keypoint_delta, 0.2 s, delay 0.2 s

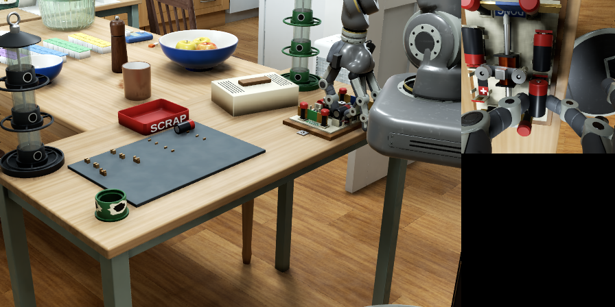R 283 581 1539, -6 100 6, 71 9 -70, 18, tips 0 -23 175, 30 94 176, 0 19 178, -30 95 176. Base. Camera 1403, 0 42 91, 100 -1 0

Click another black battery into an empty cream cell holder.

R501506500510501490489499510t500522490i500500500m500465482r500500500 B500500500
